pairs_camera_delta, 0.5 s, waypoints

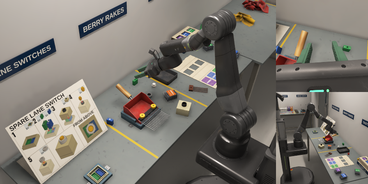R 4 -102 1642, -78 27 57, 31 -62 72, 50. Base. Camera 1183, 0 -75 -66

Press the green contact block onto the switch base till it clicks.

position x=+10 y=-14 z=+122 rotation rx=+0.4 ry=+13.1 rz=+11.9 | base forward=+0 left=+0 turn_left=+0.0
